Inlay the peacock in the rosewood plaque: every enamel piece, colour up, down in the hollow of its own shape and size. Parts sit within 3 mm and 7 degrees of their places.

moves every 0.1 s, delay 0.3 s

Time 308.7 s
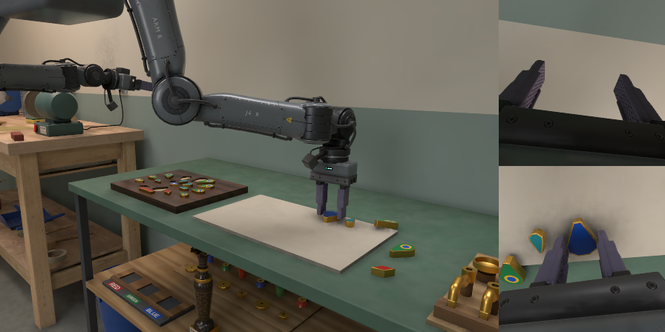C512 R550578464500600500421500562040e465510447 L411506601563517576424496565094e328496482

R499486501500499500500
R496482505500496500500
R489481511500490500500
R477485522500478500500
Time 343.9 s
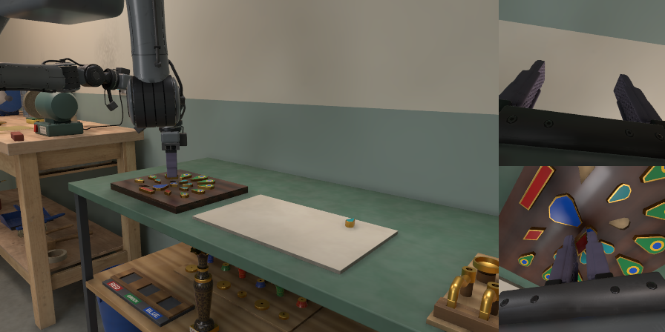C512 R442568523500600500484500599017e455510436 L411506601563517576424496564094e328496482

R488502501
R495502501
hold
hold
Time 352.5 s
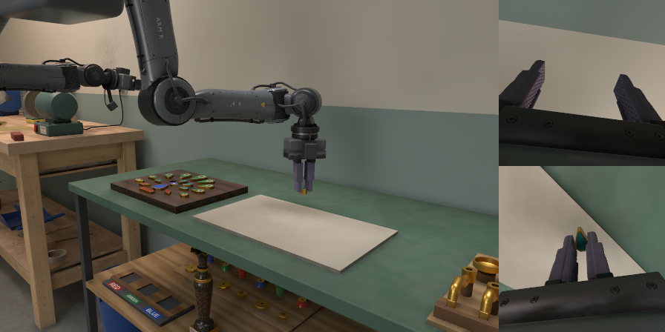C512 R533567485500600500596500529017e458511447 L411506601563517576424496564094e328496482

R450500538501453501500
R448500536500453500500
R447500534500454500500
R446500532501453501500
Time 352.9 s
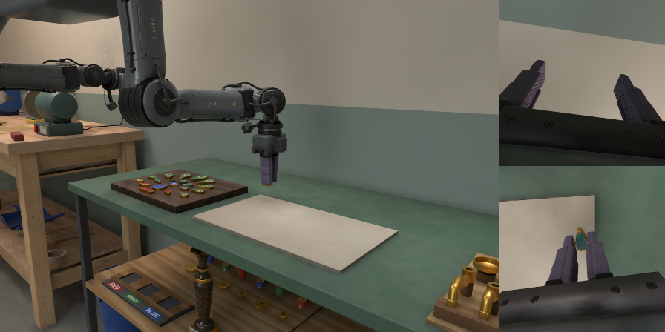C512 R512568504500600500551500586017e450511443 L411506601563517576424496564094e328496482

R445500530501453501500
R444500527500454500500
R443500525500453500500
R443501523500454501500
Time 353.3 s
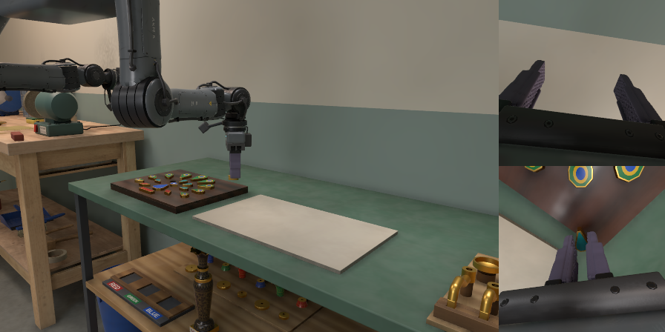C512 R488568519500600500481500598017e448511440 L411506601563517576424496564094e328496482

R445503520500457501500
R450504517500460500500
R461503512500468500500
R472503508500478501500
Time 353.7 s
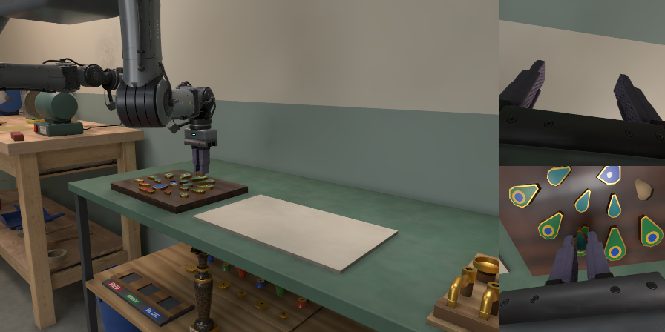C512 R462568531500600499421500561017e449511442 L411506601563517576424496564094e328496482

R483503505500487501500
R492502502500494500500
R499501501501498500500
hold
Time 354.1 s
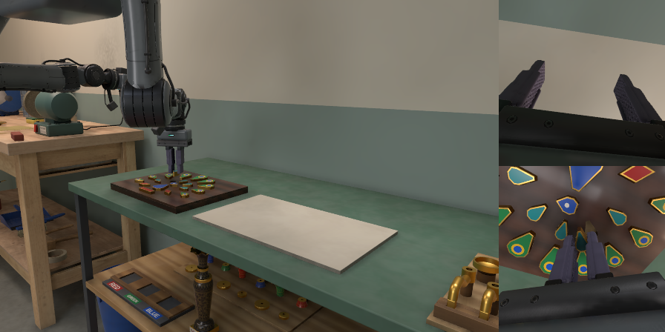C512 R444569537500600499401500516017e449511447 L411506601563517576424496564094e328496482

hold
hold
R501503501499500500500
R501506501
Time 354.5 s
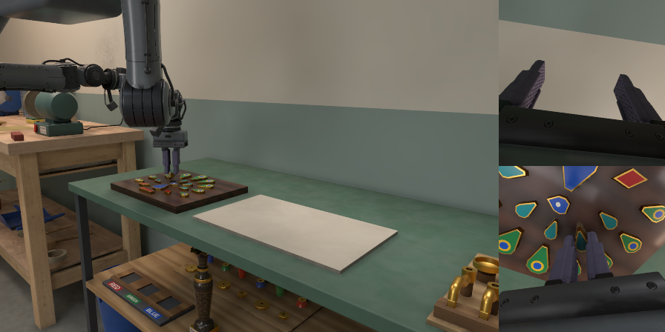C512 R442570537500600500400500510017e449511447 L411506601563517576424496565094e328496482

R500508501
R500508500
R501508500
R501507500
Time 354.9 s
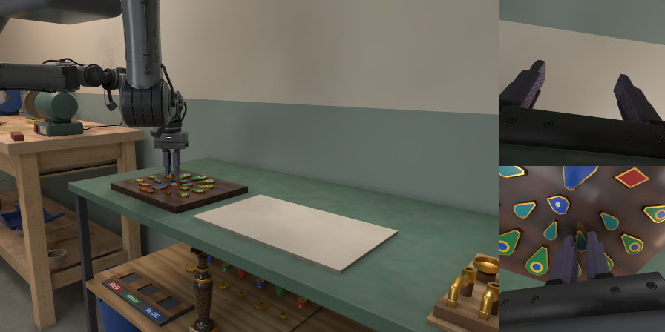C512 R442571538500600499400500510017e448511448 L411506601563517576424496565094e328496482

R500505500
R500505500
hold
hold
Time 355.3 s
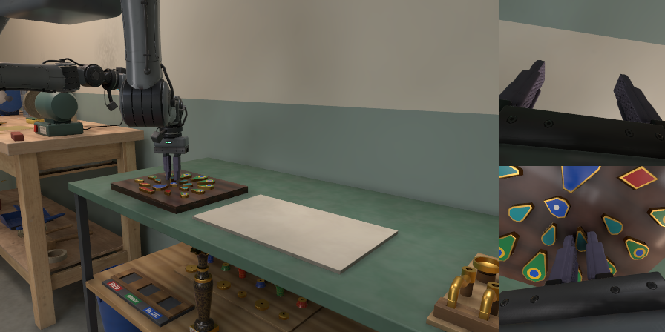C512 R442575538500600499400500510017e448511448 L411506601563517576424496565094e328496482

R500501500500499500516
hold
hold
hold
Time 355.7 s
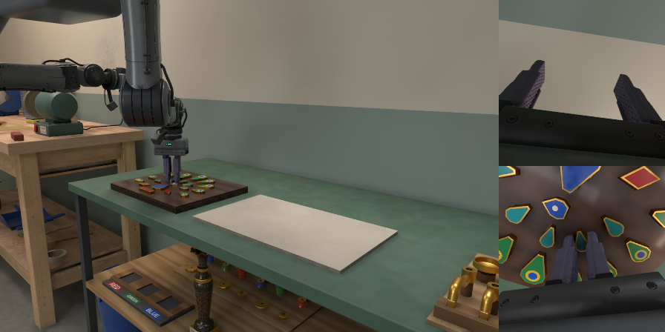C512 R442576538500600499400500510017e448511448 L411506601563517576424496565094e328496482

R500498500
R500489500
R500479499500501500500
R500471496500503500500
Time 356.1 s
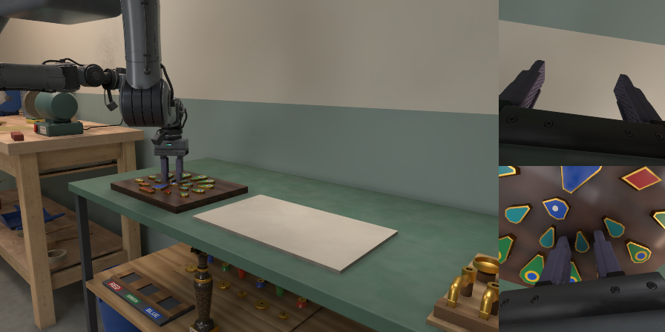C512 R442576538500600499400500509033e448511448 L411506601563517576424496565094e328496482

R501467489499506500500
R502466474499513500500
R503468460500519500500
R504475453500523500500
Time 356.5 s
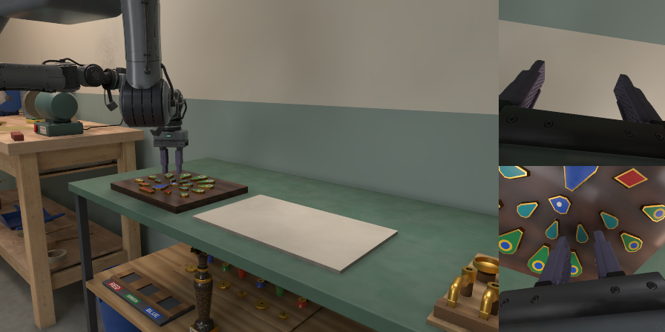C512 R442568537500600499401500511033e449511447 L411506601563517576424496565094e328496482

R504482454500523500500
R503490462499519500500
R502497472499514500500
R501500484500509500500
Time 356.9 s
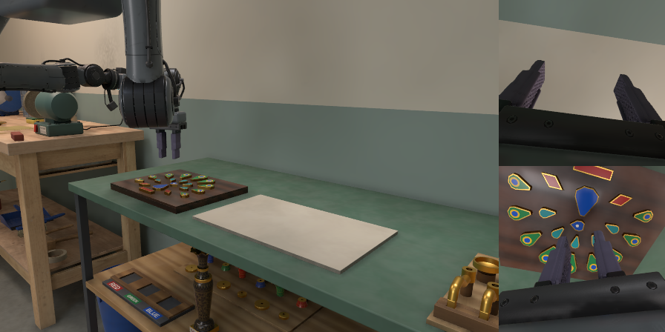C512 R444553519500600500409500541033e455508428 L411506601563517576424496565094e328496482

R501501492500504500500
hold
hold
hold
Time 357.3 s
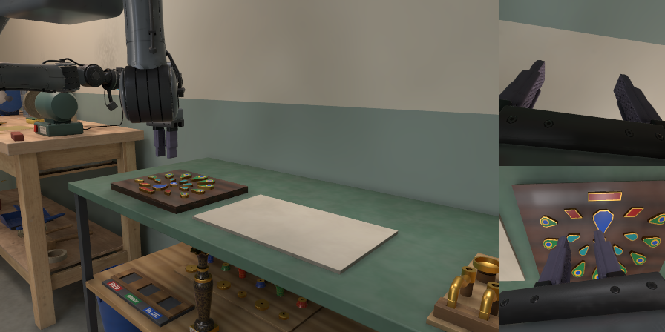C512 R444551508499600499418500557033e457506420 L411506601563517576424496565094e328496482

hold
hold
hold
hold
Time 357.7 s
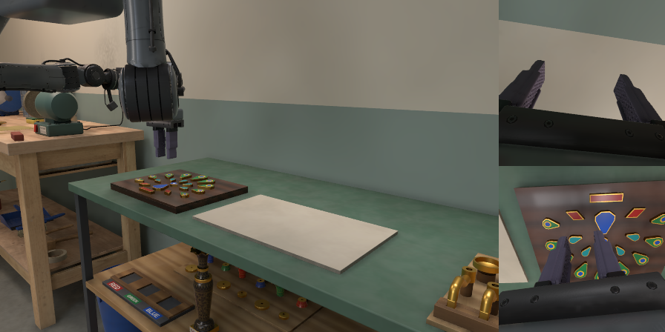C512 R444551508499600499418500557033e457505419 L411506601563517576424496565094e328496482

hold
hold
hold
hold
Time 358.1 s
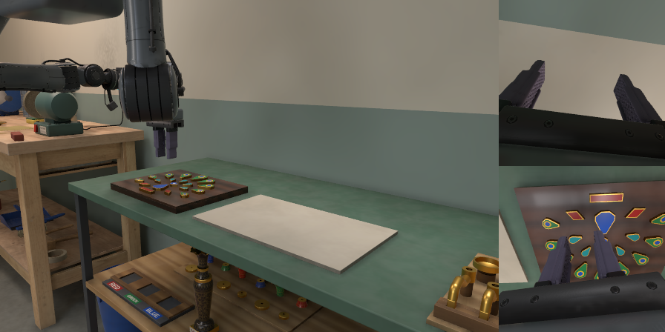C512 R444552508499600499418500557033e457505419 L411506601563517576424496565094e328496482

done
